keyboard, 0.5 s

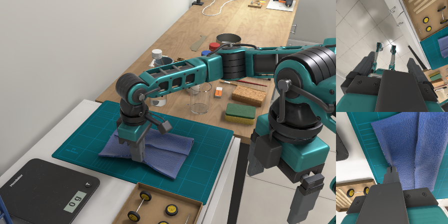R -82 621 650, 1 100 0, 36 0 93, 2. L 169 415 355, 0 100 0, -39 0 92, 94. Camera 654, 0 59 81, 100 0 0

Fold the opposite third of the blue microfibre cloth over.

R> d34 r22 w89 k18 j7 x2
